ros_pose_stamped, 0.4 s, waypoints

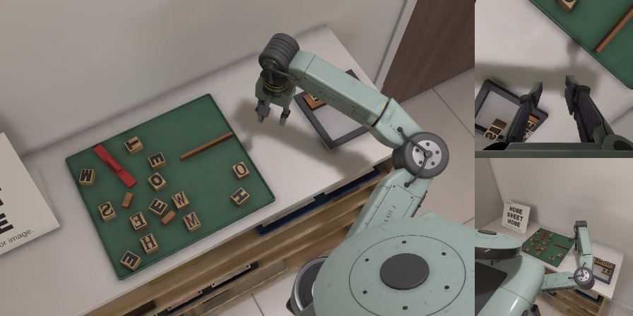R 656 -228 75, 0 0 -100, 88 47 0, 41. Base. Camera 147 267 1226, 36 -27 -89, -61 -79 -1
pose: {position: {x: 0.6560, y: -0.2277, z: 0.0752}, orientation: {x: -0.517, y: -0.856, z: 0.001, w: 0.001}}
gripper: {position: 0.0410}
base: {forward: 0.0000, left: 0.0000, turn_left: 0.000}

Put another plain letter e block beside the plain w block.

pose: {position: {x: 0.7044, y: -0.0868, z: 0.0717}, orientation: {x: -0.326, y: -0.945, z: -0.002, w: 0.004}}
base: {forward: -0.0002, left: -0.0001, turn_left: 0.000}
